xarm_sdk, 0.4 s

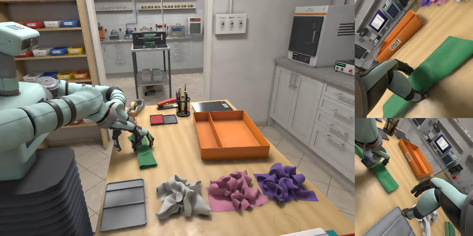R 468 -192 1051, 0 0 -100, 94 34 0, 44, tips 13 11 104, 18 68 106, 3 68 105. L 502 2 923, -2 0 -100, -98 -19 2, 52, tips 13 -9 105, 17 -73 106, 3 -74 105. Base. Camera 555 -868 1448, 11 90 -41, 99 -13 -3
right.set_servo_cartesian([467.8, -191.8, 1051.4, 179.9, -0.1, 109.9])
right.set_gripper_position(464)
right.move_thumb(12.6, 11.1, 104.4)
right.move_index(17.8, 67.7, 105.6)
right.move_middle(3.3, 67.6, 105.2)
left.set_servo_cartesian([502.5, 1.7, 922.9, 178.6, 0.0, -79.1])
left.set_gripper_position(548)
left.move_thumb(12.9, -8.8, 104.6)
left.move_index(17.4, -72.6, 105.6)
left.move_middle(3.4, -74.0, 105.2)
base.move(0.0, 0.0, 0.0)

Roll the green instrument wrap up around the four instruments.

right.set_servo_cartesian([467.9, -191.8, 1051.4, 179.9, -0.1, 109.9])
right.set_gripper_position(468)
right.move_thumb(12.7, 10.9, 104.4)
right.move_index(17.8, 67.9, 105.6)
right.move_middle(3.8, 68.1, 105.8)
left.set_servo_cartesian([501.8, 1.5, 921.8, 178.3, 0.0, -79.1])
left.set_gripper_position(322)
left.move_thumb(12.9, -13.8, 104.6)
left.move_index(17.4, -67.9, 105.6)
left.move_middle(3.4, -66.7, 105.1)
base.move(0.2, 0.0, 0.0)
